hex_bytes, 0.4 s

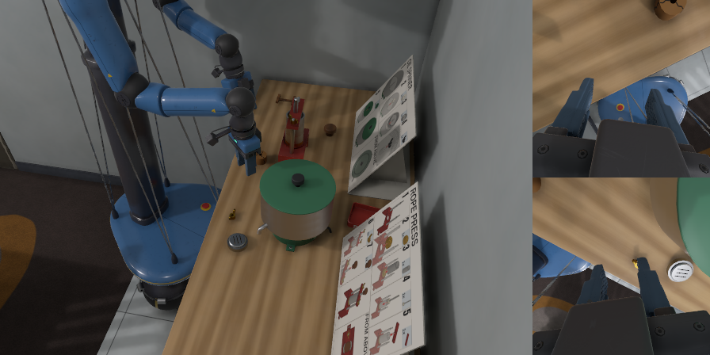R -57 925 967, 4 100 2, 52 0 -85, 38. L -74 979 1299, 23 94 -25, -74 0 -68, 64. Base. Camera 1083, 0 71 70, 100 0 0

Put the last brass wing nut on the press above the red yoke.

56C8CFA9E82B79E1B198A800800800800800800527800800800
